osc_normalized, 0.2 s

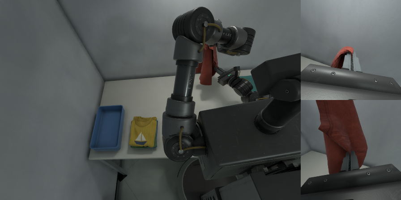R 569 -101 268, 93 34 -12, 35 -93 10, 2. L 608 -50 512, 94 -7 -34, -3 -99 12, 4. Base. Camera -120 300 1074, 56 4 -83, -13 -98 -14

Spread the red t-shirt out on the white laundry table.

[0.000, -0.039, 0.074, -0.142, 0.086, 0.062, 1.00, 0.017, 0.086, 0.023, -0.106, 0.088, 0.106, 0.91, 0.000, 0.000, 0.000]
